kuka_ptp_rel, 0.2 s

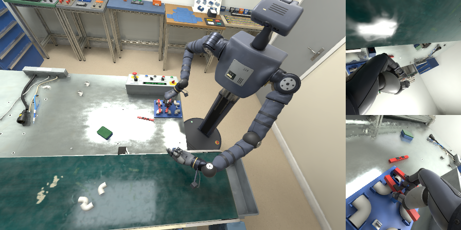R joints -39 45 -15 124 -20 -53 84, 304 -320 63, 12 5 -99, 89 -44 8, 3, tips 31 37 123, 23 61 126, 4 50 120, -10 43 56, -22 42 50. L joints 40 13 -31 57 101 -62 102, 649 -7 265, 22 -91 35, -1 35 93, 0, tips 15 -36 125, 16 -58 126, 7 -44 74, -10 -40 66, -21 -40 59. Torso joints 823. Base. Camera 899 121 1011, -48 -30 -83, -67 73 13

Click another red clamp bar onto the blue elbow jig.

R: PTP_REL {A1 0.64, A2 -0.18, A3 -0.27, A4 -0.83, A5 0.22, A6 0.37, A7 -0.15}
R: GRIP(0.0)
R: SET_thumb({thumb_x -4.5, thumb_y -2.4, thumb_z 3.7})
R: SET_index({index_x -0.3, index_y -1.3, index_z -0.7})
R: SET_middle({middle_x 0.5, middle_y 2.6, middle_z 2.5})
L: PTP_REL {A1 0.30, A2 -0.28, A3 -0.01, A4 -0.79, A5 0.04, A6 -0.10, A7 -0.32}
